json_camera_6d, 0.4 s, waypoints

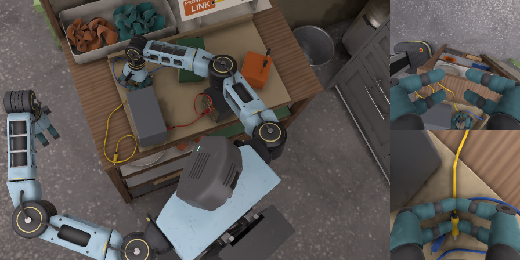R -233 -163 1516, -18 51 84, -89 -45 9, 0, tips 19 -5 110, 19 6 110, -19 11 108, -19 -11 108. L -476 -1 1256, -7 33 94, -61 -76 22, 26, tips 19 22 109, 19 -21 109, -19 -21 109, -19 21 109. Base. Camera 2285, 7 -33 -94
{"right": {"position": [-0.233, -0.163, 1.516], "rotation": [-0.423, 0.731, -0.535, -0.889, -0.449, 0.089], "gripper": 0.000, "thumb": [0.019, -0.005, 0.110], "index": [0.019, 0.006, 0.110], "middle": [-0.019, 0.011, 0.108], "ring": [-0.019, -0.011, 0.108]}, "left": {"position": [-0.476, -0.001, 1.256], "rotation": [-0.787, 0.564, -0.251, -0.614, -0.759, 0.218], "gripper": 0.026, "thumb": [0.019, 0.022, 0.109], "index": [0.019, -0.021, 0.109], "middle": [-0.019, -0.021, 0.109], "ring": [-0.019, 0.021, 0.109]}, "base": [0.000, 0.000, 0.000]}

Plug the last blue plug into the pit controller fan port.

{"right": {"position": [-0.232, -0.168, 1.507], "rotation": [-0.431, 0.724, -0.539, -0.884, -0.460, 0.088], "gripper": 0.000, "thumb": [0.019, -0.001, 0.107], "index": [0.019, 0.000, 0.106], "middle": [-0.019, 0.008, 0.106], "ring": [-0.019, -0.008, 0.106]}, "left": {"position": [-0.476, -0.001, 1.256], "rotation": [-0.787, 0.564, -0.251, -0.614, -0.759, 0.218], "gripper": 0.026, "thumb": [0.019, 0.021, 0.109], "index": [0.019, -0.021, 0.109], "middle": [-0.019, -0.021, 0.109], "ring": [-0.019, 0.021, 0.109]}, "base": [0.000, 0.000, 0.001]}
